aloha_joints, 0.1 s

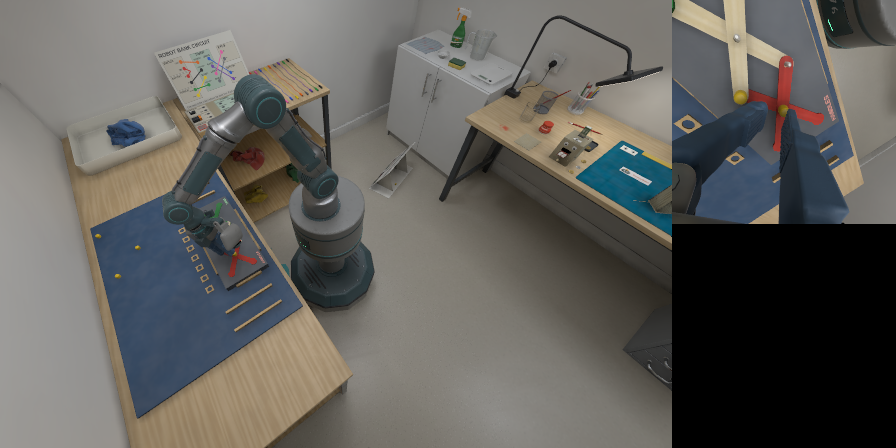R joints 0 15 113 14 64 -50, 448 53 917, -20 21 -96, -65 71 29, 22. Torso joints 48. Base. Camera 406 668 1778, -31 -46 -83, -81 59 -2
[-0.001, 0.267, 1.966, 0.236, 1.121, -0.868, 0.25, 0.048, 0.000, 0.000, 0.000]

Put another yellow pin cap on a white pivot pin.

[0.078, 0.328, 1.870, 0.245, 1.146, -0.814, 0.25, 0.048, 0.000, 0.000, 0.000]
